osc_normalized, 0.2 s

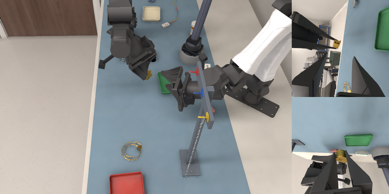R 295 -37 913, -28 53 -80, -72 -67 -19, 24. L 265 41 919, 30 -90 -31, -14 28 -95, 62. Camera 837 363 1624, -51 -36 -78, -59 80 2

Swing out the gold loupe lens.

[0.026, 0.011, 0.003, 0.037, -0.012, 0.033, 0.63, -0.019, -0.011, -0.001, -0.019, 0.011, -0.012, -0.65]
